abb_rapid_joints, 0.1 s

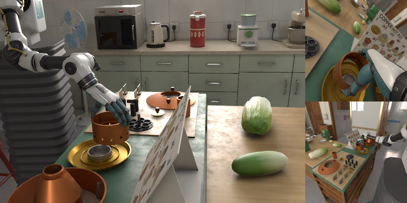R joints 20 47 65 41 -55 2, 485 -622 128, 0 0 -100, 94 -34 0, 96, tips 15 -23 117, 21 116 118, 4 116 120, -13 113 119, -28 107 100. Torso joints 444. Base. Camera 654 -1599 567, -2 93 -36, 100 0 -4
MoveAbsJ [20.2,46.8,65.1,41.4,-55.1,2.4], vmax, fine, tool0;
g_MoveTo 96.0;
Set_thumb [15.3,-23.2,117.2];
Set_index [21.3,116.3,118.1];
Set_middle [4.0,115.9,120.2];
Set_ring [-12.6,112.7,118.5];
Set_little [-28.4,106.9,100.5];
Set_torso [443.9];
Set_base [0.0,0.0,0.0];

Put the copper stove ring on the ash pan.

MoveAbsJ [17.2,50.2,65.4,48.5,-53.1,-2.6], vmax, fine, tool0;
Set_thumb [11.1,-6.0,122.2];
Set_index [18.6,94.4,125.0];
Set_middle [4.8,104.3,122.2];
Set_ring [-9.7,101.9,121.5];
Set_little [-28.4,107.4,100.0];
Set_base [0.0,0.1,0.0];
